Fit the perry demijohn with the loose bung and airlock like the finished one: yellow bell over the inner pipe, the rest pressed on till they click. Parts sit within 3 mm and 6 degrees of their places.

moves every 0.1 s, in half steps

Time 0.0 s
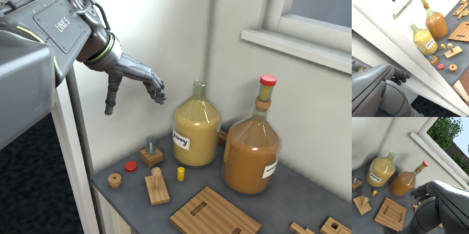C535 R482570365500600500583500556081t513490603i518589604m503590605r489590602l476588586e463520276 L396587416500600500417500444081t513510603i518411604m503410605r489410602l476412586e318535452

R497500500 L497502500
hold
Ri501500500r500491501l500498501
Rm501500500r500464495l502480506
Ri502500500m502500500r502446473l505455497
Rr502455456l506448474
Rl504465460
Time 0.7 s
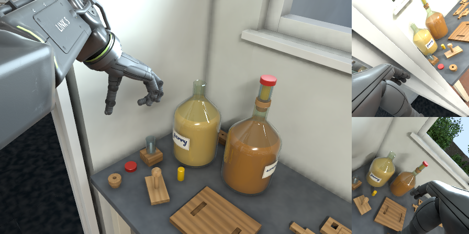C535 R482570365500600500583500556081t513490603i519589604m505590605r491537579l480544584e463520276 L396587416500600500417500444081t513510603i518411604m503410605r489410602l476412586e318535452

Rr501496480
Rl500499487
Ri500499500r500501495l500501495
R497500489t500506501i500491501m500494500
R497498470t500511501i500486501m500488500
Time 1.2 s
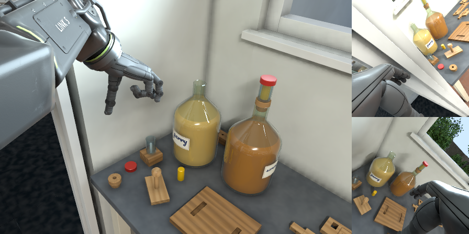C535 R482570364500600500583500556081t513490604i520586605m505589605r492534556l482533551e463520275 L396587416500600500417500444081t513510603i518411604m503410605r489410602l476412586e318535452

R496494445500498500500t500511501i500486501m500488500
R496490421t500512500i500495500m500488500
R494486405500498500500t500505500i500496500m500495500
R495486401500498500500t500506500m500495500
R494488414500498500500t500508500i500495500m500497500
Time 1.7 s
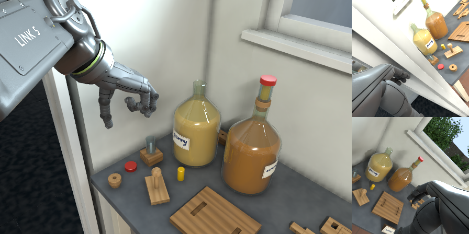C535 R481567348500600500582500557056t513505604i520573605m505574605r492534555l482533550e457517259 L396587416500600500417500444081t513510603i518411604m503410605r489410602l476412586e318535452

R497492432t501520498i500490499m500490498r500500498l501500498
R497496459499498501500t500506500i500497500m500497500r500499500l501500500
R498498479t500495500i500503500m500501500r500500501
Rr500500501l500500501
hold
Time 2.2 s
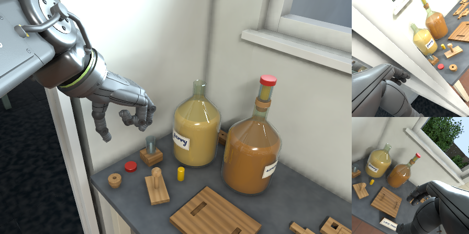C535 R481566338500600500581500558048t513510604i520571605m505570605r492534556l482533550e452515250 L396587416500600500417500444081t513510603i518411604m503410605r489410602l476412586e318535452

Ri500501500
hold
hold
hold
R496502502
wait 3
B500500501
B502498507
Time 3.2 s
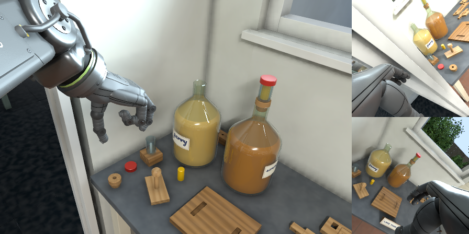C535 R481566339499600500581500558052t513507604i520572605m505571605r492534555l482533550e452516250 L396587416500600500417500444081t513510603i518411604m503410605r489410602l476412586e318535452

B504496519
B507493533
R499502501 B509490545
B512487555
B514486564
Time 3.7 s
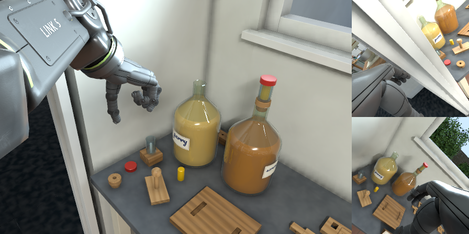C535 R484566355500600500573500568052t513507604i520572605m505571605r492534555l482533550e467516263 L389587421500600500425500434081t513510603i518411604m503410605r489410602l476412586e308535446

B516485572
B516484577
B517483579
B517483578
B517483576
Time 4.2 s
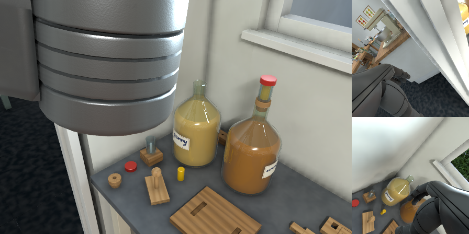C535 R483566391499600500552500585052t513507604i520572605m505571605r492534555l482533550e491516298 L374587428500600500446500416081t513510603i518411604m503410605r489410602l476412586e288535430

B515484572
B514486565
B512488555
B510490545
B507493533
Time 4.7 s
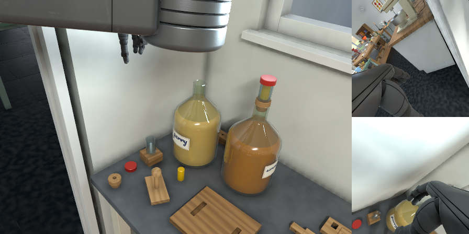C535 R475566418500600500532500595052t513507604i520572605m505571605r492534555l482533550e504516330 L361587431500600500466500406081t513510603i518411604m503410605r489410602l476412586e277535414

B504496520
hold
hold
hold
hold
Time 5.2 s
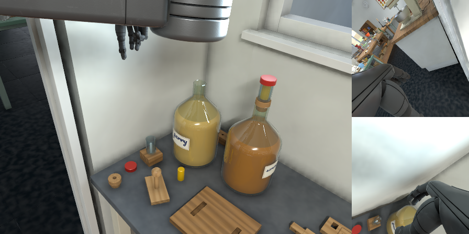C535 R473566422500600500528500596052t513507604i520572605m505571605r492534555l482533550e505516335 L358587431500600500469500405081t513510603i518411604m503410605r489410602l476412586e275535411

hold
R494526495
R488554489500498500500
R482588484
R479610481500496500500
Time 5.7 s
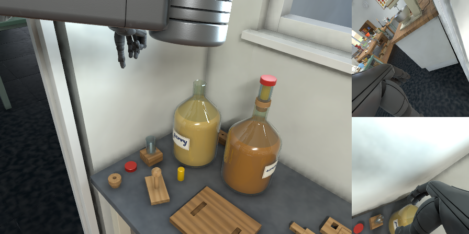C535 R472574421500600500528500596052t513507604i520572605m505571605r492534555l482533550e505518335 L358587431500600500469500405081t513510603i518411604m503410605r489410602l476412586e275535411

R476626478500496500500
R472632477500496500500
R472634477501496499500
R472636474501496499500e485554519
R473636476501496499500e481558521
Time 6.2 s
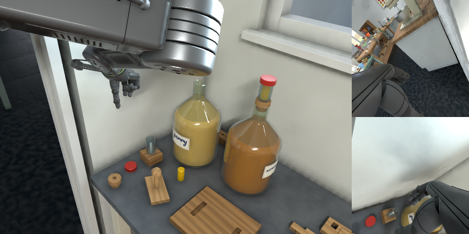C535 R466602416500600500525500597052t513507604i520572605m505571605r492534555l482533550e503529338 L358587431500600500469500405081t513510603i518411604m503410605r489410602l476412586e275535411

R473634476500496500500e477560522
R473634476500496500500e471568520
R473634476500496500500e467572519
R473634476501496499500e461576516
R475634477501496499500e455578513
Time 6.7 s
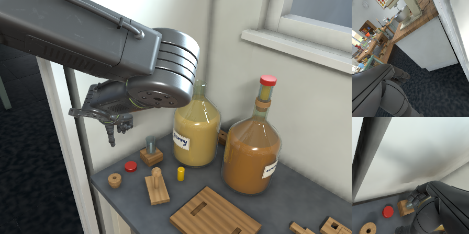C535 R461632411500600499522501598052t513507604i520572605m505571605r492534555l482533550e496544343 L358587431500600500469500405081t513510603i518411604m503410605r489410602l476412586e275535411

R475632477503496500500e450578511
R478624480500496500500
R482604484
R490578491
R496546496
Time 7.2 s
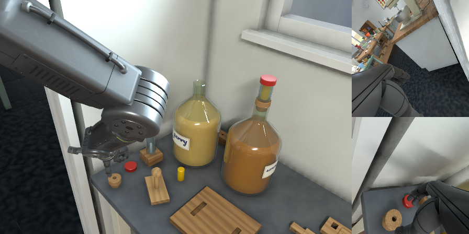C535 R456657407500600499519501598052t513507604i520572605m505571605r492534555l482533550e485559345 L358587431500600500469500405081t513510603i518411604m503410605r489410602l476412586e275535411

R499520499501500499500
R499506499
hold
hold
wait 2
R501502501
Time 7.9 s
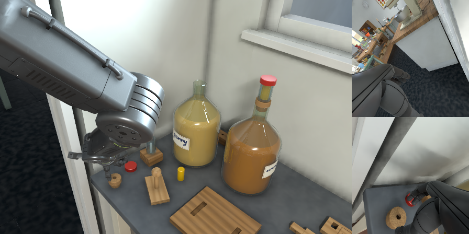C535 R456659407500600500519500598052t513507604i520572605m505571605r492534555l482533550e484561345 L358587431500600500469500405081t513510603i518411604m503410605r489410602l476412586e275535411

hold
hold
hold
R500518500
R499536499
R499548499
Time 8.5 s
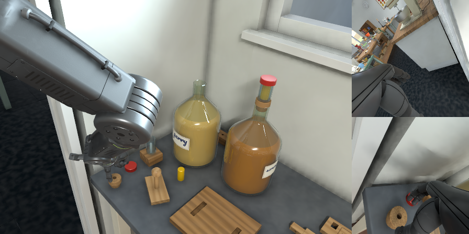C535 R457662408500600500519500598052t513507604i520572605m505571605r492534555l482533550e482562345 L358587431500600500469500405081t513510603i518411604m503410605r489410602l476412586e275535411

R497548497
R499532499
hold
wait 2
Rt500503500i500498500m500497500
Rt500506500i500495500m500495500
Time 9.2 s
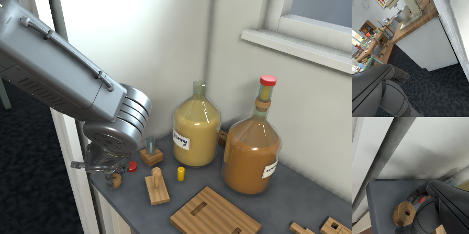C535 R456668407500600500519500598052t513507604i520571605m505571605r492534555l482533550e478566345 L358587431500600500469500405081t513510603i518411604m503410605r489410602l476412586e275535411

hold
Rt500505500i500495500m500495500
Rt500504500i500495500m500495500
Rt500504500i500495500m500495500
Rt500504500i500495500m500495500
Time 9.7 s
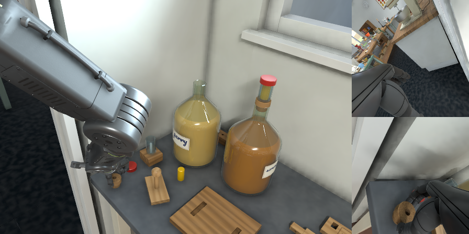C535 R456668407500600500519500598038t513513605i520564606m505563605r492534555l482533550e478566345 L358587431500600500469500405081t513510603i518411604m503410605r489410602l476412586e275535411

Rt500502500i500499500m500499500
Rt500508499i500497499m500498499r500500499l500500499
Rt501515497i499495498m500495498r500500497l500500498
R500498500t501516497i499493499m500494498l501500498
R500478500t501516497i499492499m500492498l501500498e519482503
R500450500t501515497i499491499r500500498l501501498e537466498
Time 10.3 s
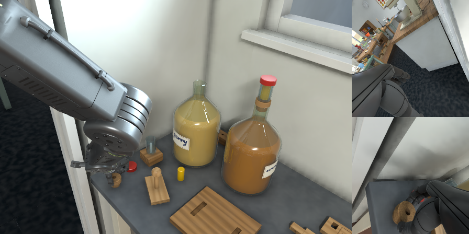C535 R456667407500600500519500598035t513515604i520564605m505563605r492534553l482533548e479565346 L358587431500600500469500405081t513510603i518411604m503410605r489410602l476412586e275535411

R500416500r500500498e555446493
R501390499r500500498l500500498e564432486
R503374500e566424484
R504368501r500500498l500500498e561420480
R512366508e554420479
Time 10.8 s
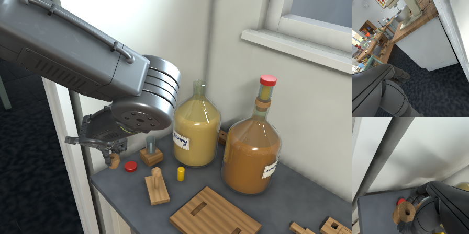C535 R457643408501600500519500598035t513515604i520563605m505562605r492533550l482533545e492551343 L358587431500600500469500405081t513510603i518411604m503410605r489410602l476412586e275535411

R525368514e549418479
R539374522r500501498l500501499e543418480
R552380531e537420480
R567392539e530426482
R580402549e525432485
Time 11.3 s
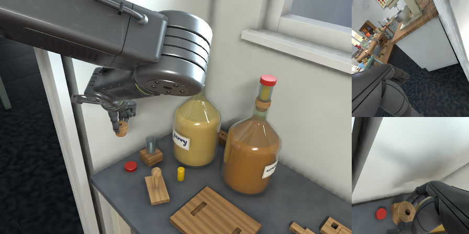C535 R466616413500600500519500598035t513515604i520563605m505562605r492534548l482534544e501534338 L358587431500600500469500405081t513510603i518411604m503410605r489410602l476412586e275535411

R592416554e518440492
R599426560
R603436562
R606444564
R609446564
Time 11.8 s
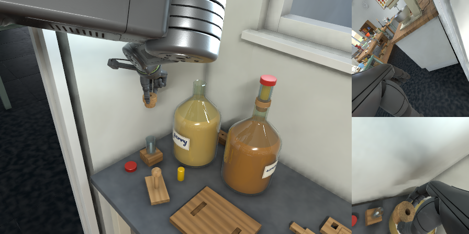C535 R488600426500600500519500598035t513515604i520563605m505562605r492534548l482534544e504523338 L358587431500600500469500405081t513510603i518411604m503410605r489410602l476412586e275535411

R609446564
R606446564
R608448563
R605448563
R601454559
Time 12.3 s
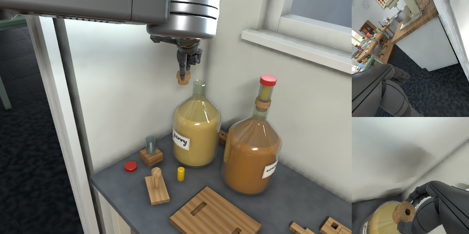C535 R512588440500600499519501598035t513515604i520563605m505562605r492534548l482534544e503520347 L358587431500600500469500405081t513510603i518411604m503410605r489410602l476412586e275535411

R577476546503500500500
R551500530
R525512514
R510510504
hold
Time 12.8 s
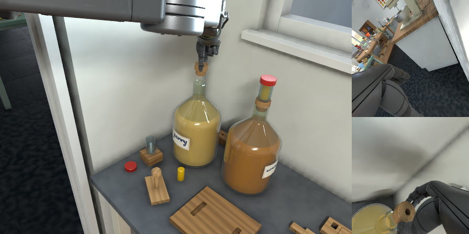C535 R524586447499600501519500598035t513515604i520563605m505562605r492534548l482534544e500522356 L358587431500600500469500405081t513510603i518411604m503410605r489410602l476412586e275535411

hold
hold
hold
hold
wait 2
R497514497
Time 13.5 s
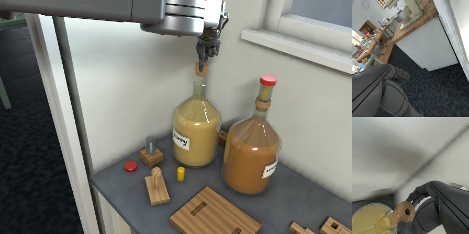C535 R524586447500600501519499598035t513515604i520563605m505562605r492534548l482534544e500522355 L358587431500600500469500405081t513510603i518411604m503410605r489410602l476412586e275535411

R496528499
R496534499e495508509
R497532500
R499524499
R499520499
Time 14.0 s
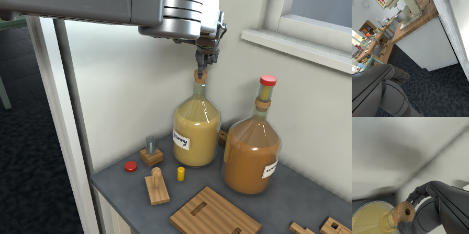C535 R523593447500600500519500598035t513515604i520563605m505562605r492534548l482534544e499524357 L358587431500600500469500405081t513510603i518411604m503410605r489410602l476412586e275535411

R499518499
R499516499
R499512499
hold
hold
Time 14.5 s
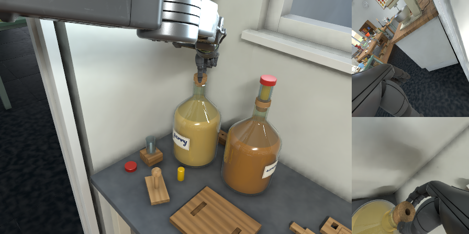C535 R523595447500600501519499598035t513515604i520563605m505562605r492534548l482534544e498525358 L358587431500600500469500405081t513510603i518411604m503410605r489410602l476412586e275535411

hold
R499510499
R499516499t501511498i500494499m500495499r500501499l500501499
R499516499t500504500i500498500m500498500r500501500l500500499
Rt500499500i500501500m500501500r500499500l500500501
Rt500499500i500501500m500501500r500499500l500499501
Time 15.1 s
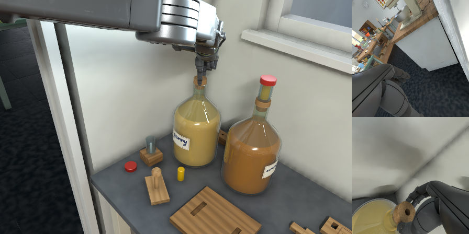C535 R523597447500600501519500598037t513514605i520564605m505563605r492535548l482535543e498527359 L358587431500600500469500405081t513510603i518411604m503410605r489410602l476412586e275535411

Rt500499500i500502500m500502500
Rt500498500i500503500m500502500
Rm500502500
Ri500501500m500502500r500500501
R499498499r500500503l501499503
R499488499r500499503
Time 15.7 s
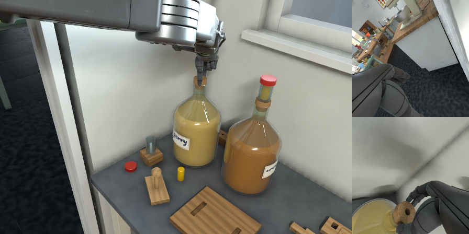C535 R523597447500600501519500598043t513512605i520567605m505566605r492534549l482534544e498527358 L358587431500600500469500405081t513510603i518411604m503410605r489410602l476412586e275535411

R499476499t500503500i500497500m500497500r500500507l501499506
R499474499499500499500t500509500i500492500m500491500
R497482497t500512500i500488500m500488500l500500503
R497492497t500503500i500498500m500499500
R499498499t500508499i499496499m500497499r500500499l500500499
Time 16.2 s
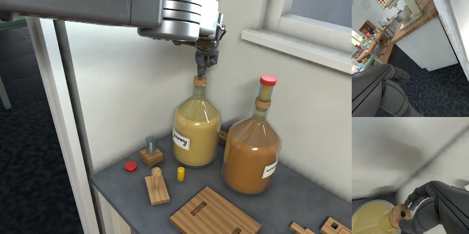C535 R523593447500600500519500598024t513521605i520557606m505557605r492534555l482533550e499524357 L358587431500600500469500405081t513510603i518411604m503410605r489410602l476412586e275535411

R499504499t500502500i500497500m500497500r499500500l501500500
R499512499i500497500m500497500l501500500
R499516499t501506498i500495499m500496499r500500499l500500499
R499518499t500501500i500499500m500499500r500500501l499500500
R499520499t500506498i500497499m500497499r500500499
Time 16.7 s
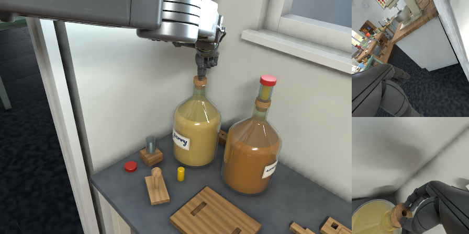C535 R523595447500600500519500598018t513524604i520554605m505554605r492534555l482533549e498525358 L358587431500600500469500405081t513510603i518411604m503410605r489410602l476412586e275535411

R499526499t501510498i499495499m500495499r500500498l500500498
R499532499t501513496i499494498m500494498
R499536499r500500498l501501498
Rt502513497i500495499r500500498l501501498
Rt502510498r500500498
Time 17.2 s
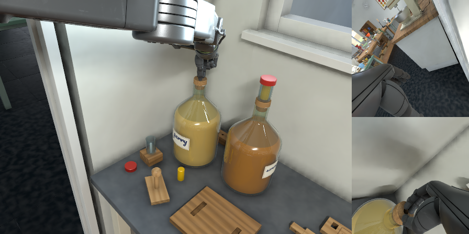C535 R523595446500600500519500598008t512529602i519549603m505549603r492534552l482533547e498526358 L358587430500600500469500405081t513510603i518411604m503410605r489410602l476412586e275535411

R502532507r500500498l500500498
Rm500499500r500500498l500500498
Rt501508498r500500498
R500530506t501507499i500500501m500501501
R500510506t501501500i500505501m500506501r500500501l500500501
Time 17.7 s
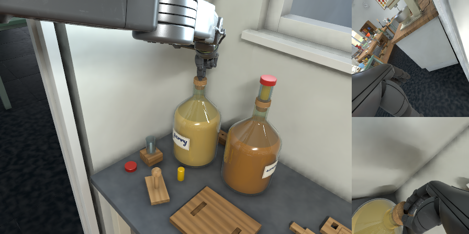C535 R523595446500600500519500598007t512529603i519548604m505548603r492534549l482534545e498526359 L358587430500600500469500405081t513510603i518411604m503410605r489410602l476412586e275535411

R499488507t500490502i501514502m500515502r500500503l500499503
R485462513500504500500t500482502i501520502m500519502
R466448520500508500500t500482501i501519501m500516501r500500502e508460497
R435474524501512499500i500510500r500500502l500500501
R411518533501512499500m500503500l500500501
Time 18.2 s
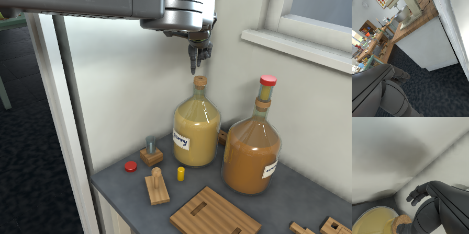C535 R516589450500600500524500597046t512511604i520569605m505569605r492533553l482533548e499521358 L358587431500600500469500405081t513510603i518411604m503410605r489410602l476412586e275535411

R397560530500512500500t500498500r500500502l501500501
R393580519500512500500l501500501
R398584491500512500500r500500502l501500501
R403584464501512501500l500500501
R414586440501512501500l500500501
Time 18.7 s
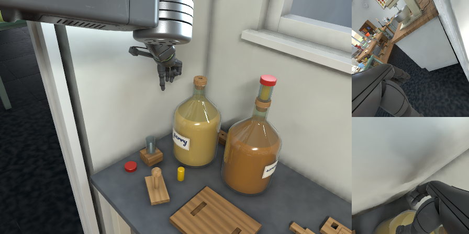C535 R494606450500600499533500595048t512509604i520569605m505569605r492533555l482533549e496527362 L358587431500600500469500405081t513510603i518411604m503410605r489410602l476412586e275535411

R426592433501512501500
R443604440500512500500e487556485
R458618454500512500500e474564498
R472626472500512500500e462570512
R484624482500510500500e454574518
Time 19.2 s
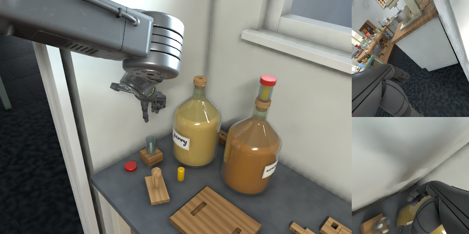C535 R484631439500600499541501591048t512509604i520569605m505569605r492533556l482533550e492540360 L358587431500600500469500405081t513510603i518411604m503410605r489410602l476412586e275535411

R492604490500508500500e454564518
R497578494e461548513
R500546497e476528508
Re489512503
hold
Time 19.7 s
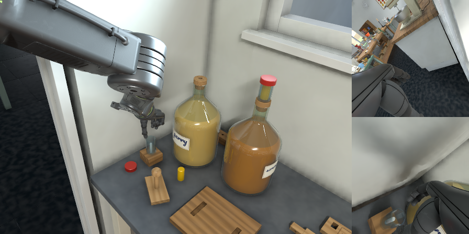C535 R483643439500600499544501590048t512509604i520569605m505569605r492533556l482533550e485550362 L358587431500600500469500405081t513510603i518411604m503410605r489410602l476412586e275535411

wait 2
R499502499
hold
R500510500
R501526501
R501542501
R500550500
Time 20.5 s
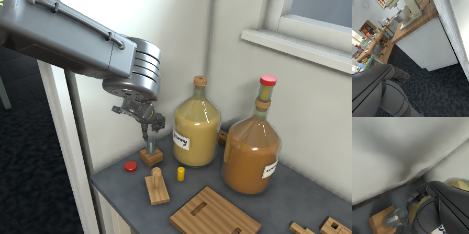C535 R484648439500600499543501590048t512509604i520569605m505569605r492533556l482533550e483553364 L358587431500600500469500405081t513510603i518411604m503410605r489410602l476412586e275535411

R499552499
R500548497
R500538497
hold
hold
